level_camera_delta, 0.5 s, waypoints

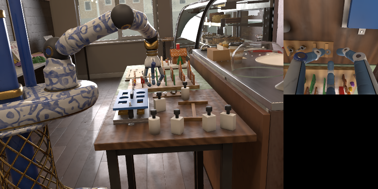R 40 333 1363, 0 100 -1, -87 0 49, 35, tips 0 -25 146, 22 13 147, -22 13 147. Base. Camera 411, -2 27 96, 100 7 0

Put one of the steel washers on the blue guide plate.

R510526519500506499499i500500500m500500500 B500500500
